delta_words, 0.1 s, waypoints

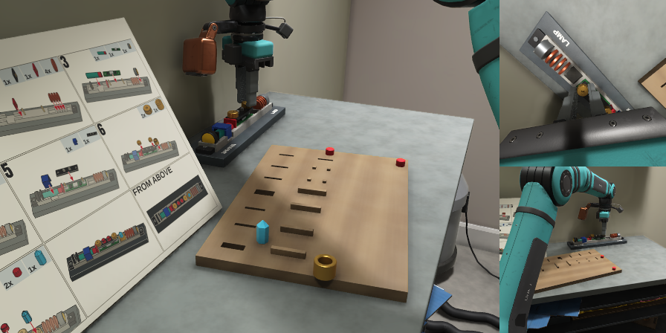R -4 289 1008, 0 100 0, 60 0 -80, 20. Camera 358, 0 40 92, 100 -1 0

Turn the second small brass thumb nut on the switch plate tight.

R left 1 tipaway 0 open 10
